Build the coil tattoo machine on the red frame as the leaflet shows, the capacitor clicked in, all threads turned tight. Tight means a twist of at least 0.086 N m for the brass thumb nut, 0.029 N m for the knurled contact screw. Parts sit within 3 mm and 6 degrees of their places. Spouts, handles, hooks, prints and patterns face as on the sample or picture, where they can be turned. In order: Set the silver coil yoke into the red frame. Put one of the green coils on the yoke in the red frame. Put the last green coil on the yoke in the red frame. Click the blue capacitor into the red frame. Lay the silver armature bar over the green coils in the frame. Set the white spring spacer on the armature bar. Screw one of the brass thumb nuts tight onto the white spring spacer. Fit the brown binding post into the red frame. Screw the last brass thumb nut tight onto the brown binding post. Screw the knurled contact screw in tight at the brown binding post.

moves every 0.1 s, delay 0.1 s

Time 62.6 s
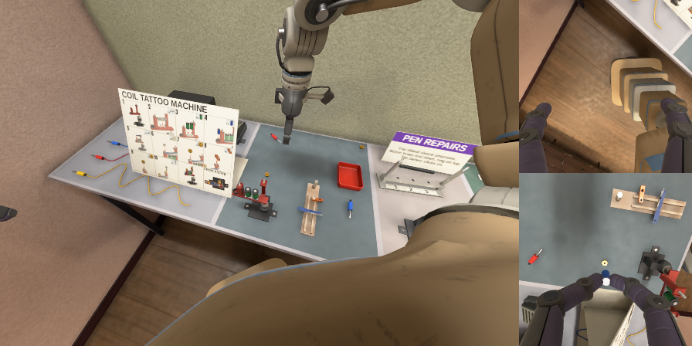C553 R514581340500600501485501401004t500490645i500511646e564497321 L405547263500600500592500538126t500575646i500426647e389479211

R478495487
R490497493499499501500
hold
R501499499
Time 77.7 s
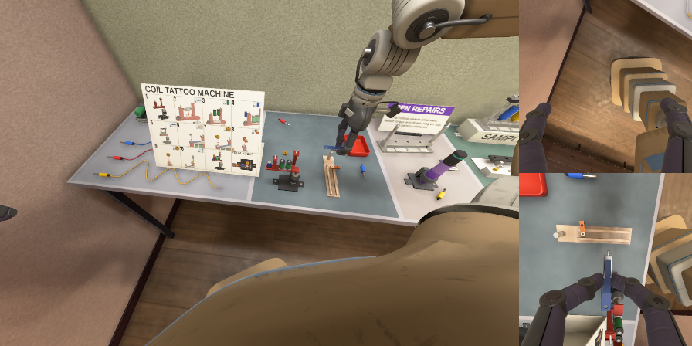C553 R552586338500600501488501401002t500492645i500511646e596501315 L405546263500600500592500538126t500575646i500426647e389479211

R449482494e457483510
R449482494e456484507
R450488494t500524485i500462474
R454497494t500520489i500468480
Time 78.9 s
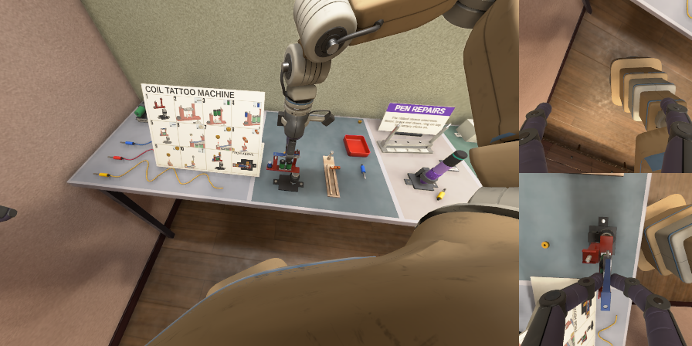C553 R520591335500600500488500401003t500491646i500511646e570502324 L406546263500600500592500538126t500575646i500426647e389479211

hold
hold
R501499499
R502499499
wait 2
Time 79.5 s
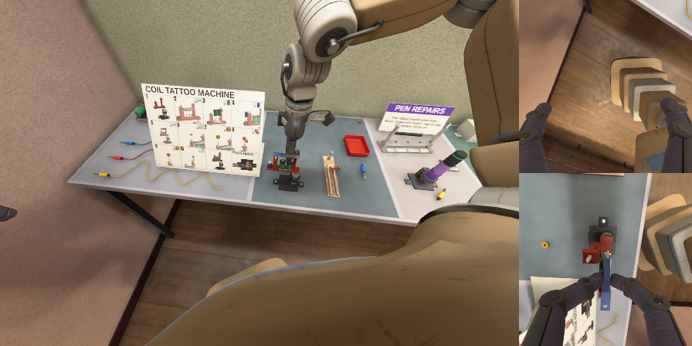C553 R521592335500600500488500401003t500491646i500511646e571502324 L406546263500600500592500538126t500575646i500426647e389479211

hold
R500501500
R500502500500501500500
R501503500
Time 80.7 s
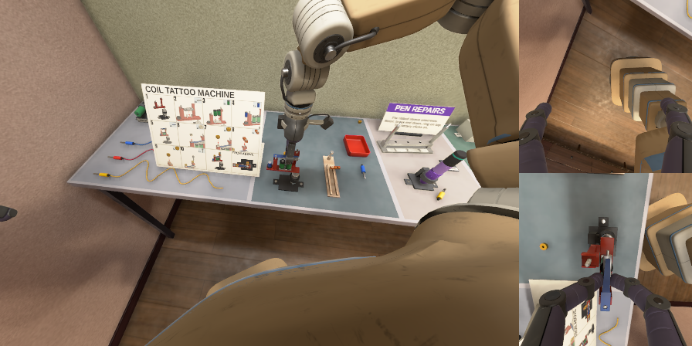C553 R521594335500600500488500401003t500491646i500511646e570504325 L406546263500600500592500538126t500575646i500426647e389479211

R502500499
R501500500
hold
R500500500500500499500
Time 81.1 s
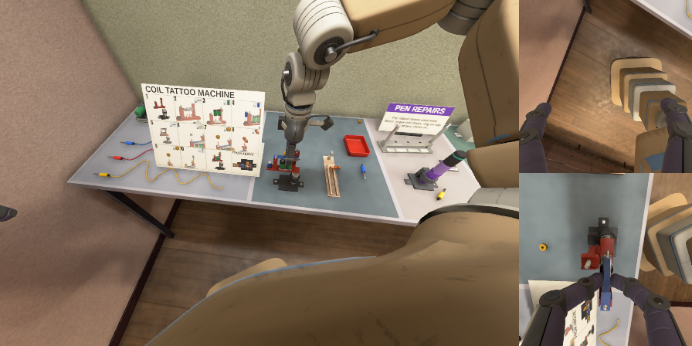C553 R521595335500600500487500401003t500491646i500511646e570504325 L406546263500600500592500538126t500575646i500426647e389479211

R499501499
R500502498500500498500
R500501498500500498500
R501501499500500498500
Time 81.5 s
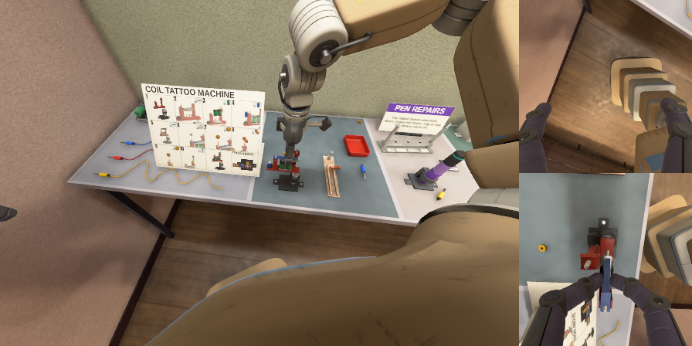C553 R521596335503600500488500401003t500491646i500511646e568504325 L406546263500600500592500538126t500575646i500426647e389479211

R501501499
R501501499500500499500
R500501499500500498500
hold
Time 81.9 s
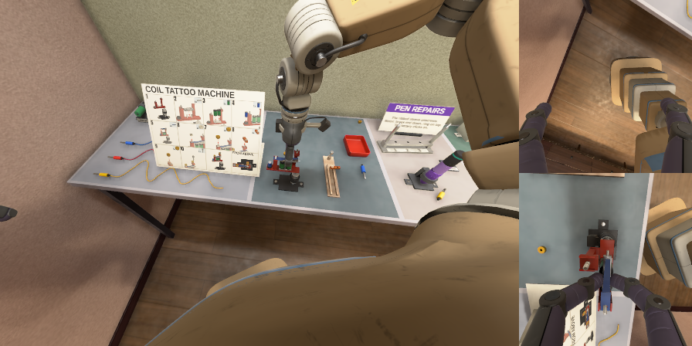C553 R521597335505600499487500401003t500491646i500511646e566504326 L406546263500600500592500538126t500575646i500426647e389479211

Rt500515493i500477488
Rt500518491i500473485
Rt500521489i500469482
Rt500517491i500475486
Rt500506497i500491496
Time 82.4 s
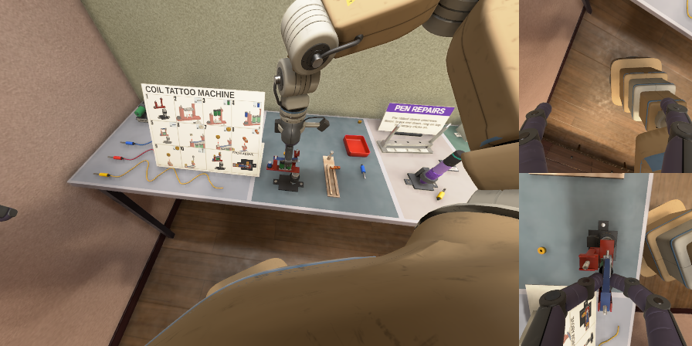C553 R521597335505600499488500401003t500491646i500511646e565504326 L406546263500600500592500538126t500575646i500426647e389479211

Rt500499500i500501500
Rt500497500i500503500
Rt500495500i500505500
R501500499t500492500i500508501
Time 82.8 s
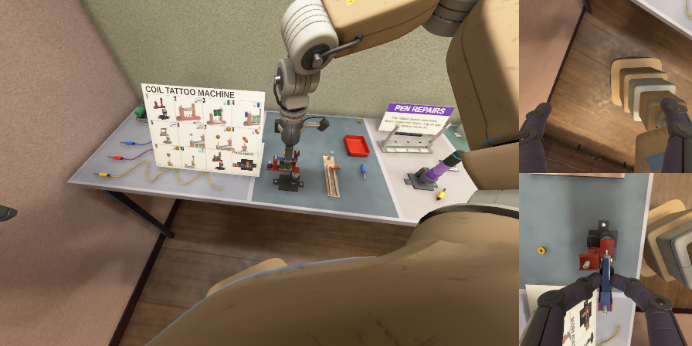C553 R521597335505600499488500401008t500488646i500513645e565504326 L406546263500600500592500538126t500575646i500426647e389479211

Ri500509502
Rt500497500i500503501
R501499499
hold
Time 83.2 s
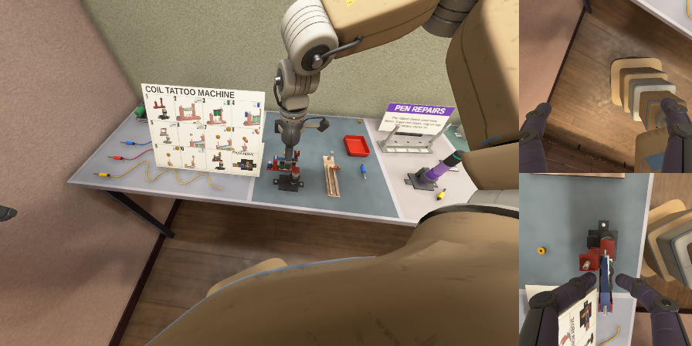C553 R521597335505600500488500401021t500481646i500519647e566505326 L406546263500600500592500538126t500575646i500426647e389479211

hold
R501491499500500501500
R501483499500500502500e505490495
R501473499501500503500e508485492
R501469499501500503500e510483490
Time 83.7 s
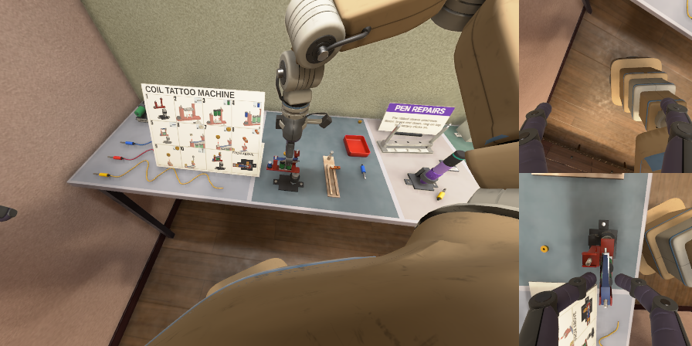C553 R521591335503600500488500401021t500481646i500519647e568501324 L406546263500600500592500538126t500575646i500426647e389479211

R501472499500500503500
R501479499
R501489499
hold
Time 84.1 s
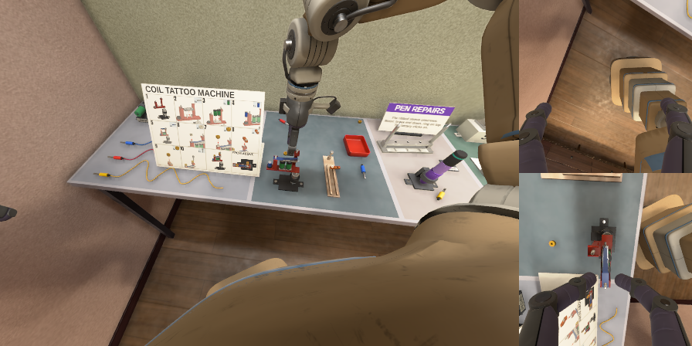C553 R521583335500600500488500401021t500481646i500519647e571496321 L406546263500600500592500538126t500575646i500426647e389479211

hold
hold
Rt500492502i500508502
Rt500474505i500525505
Rt500457503i500543503
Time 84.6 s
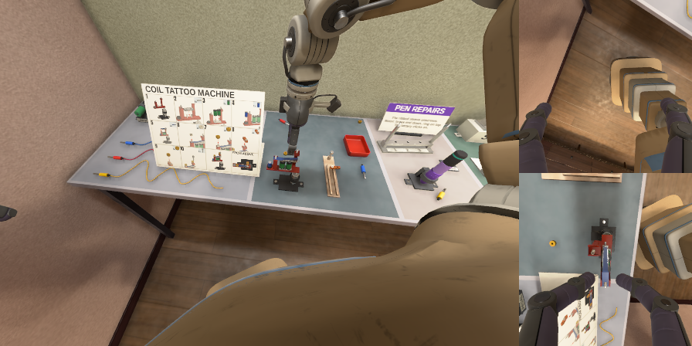C553 R521583335500600500488500401041t500470649i500528649e571496321 L406546263500600500592500538126t500575646i500426647e389479211

Rt500459498i500545497
Rt500471495i500531495
hold
Rt500494498i500506498
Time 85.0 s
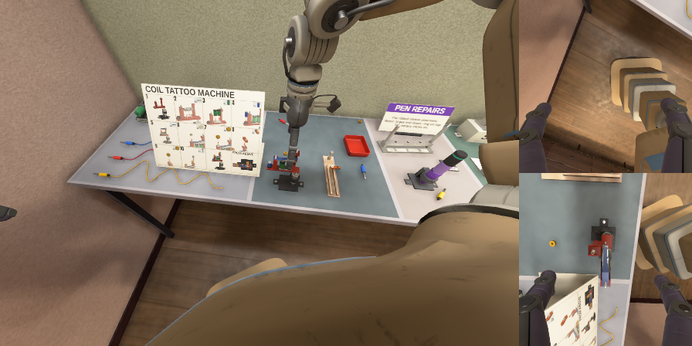C553 R521583335500600500488500401126t500427647i500572648e571496321 L406546263500600500592500538126t500575646i500426647e389479211

hold
hold
B499496497
B498487491
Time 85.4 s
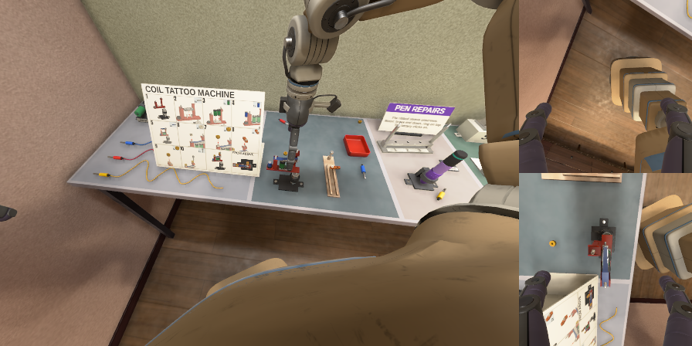C553 R521583335501600500488500401126t500425646i500574647e571496321 L406546263500600500592500538126t500575646i500426647e389479211

B497477483
R505499500500500501500 B495467476
B493459470
B492451464
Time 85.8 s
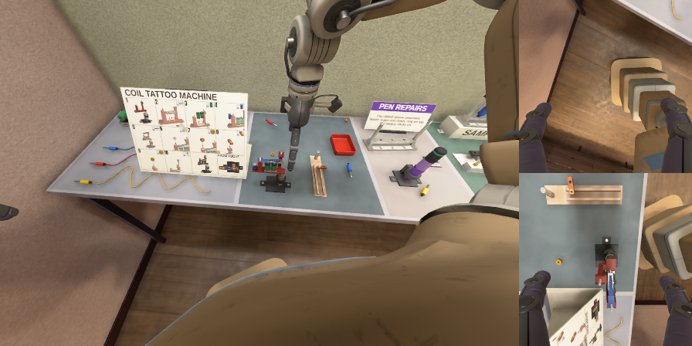C553 R522583335500600500487500401126t500425646i500574647e573497321 L406546263500600500592500538126t500575646i500426647e390478211

B491444459
B490440456
R500499499 B489436453
B488432450
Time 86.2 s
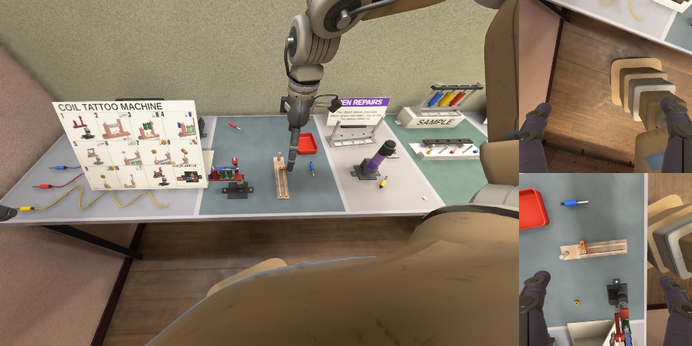C553 R521582335500600500488500401126t500425646i500574647e572496321 L406546263500600500592500538126t500575646i500426647e389479211

B488431450
B487430449
B488432450
B488435452
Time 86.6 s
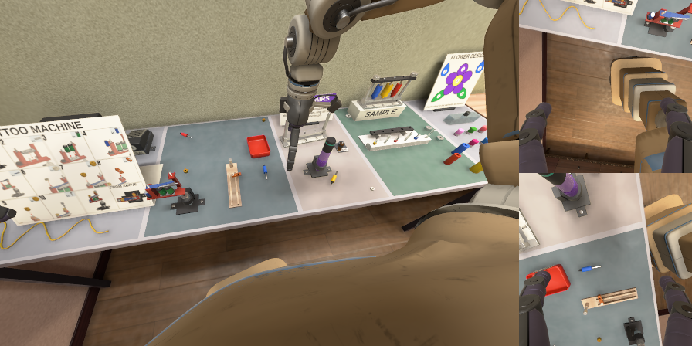C553 R521583335500600500488500401126t500425646i500574647e571496321 L406546263500600500592500538126t500575646i500426647e389479210

B490441457
B491446461
B492452465
B493461471
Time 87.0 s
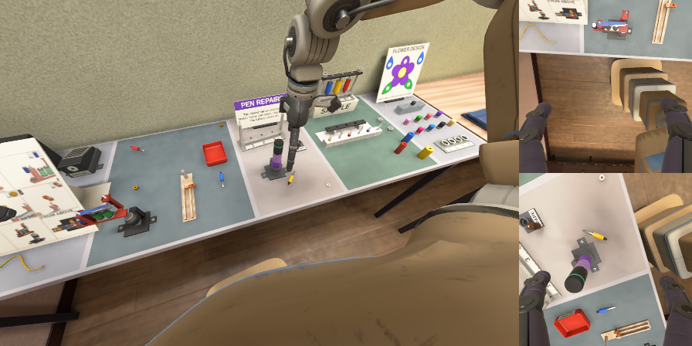C553 R521583335500600500488500401126t500425646i500574647e571496320 L405546263500600499592500538126t500575646i500426647e388479210

B495469477
B497478484
B498488491
hold
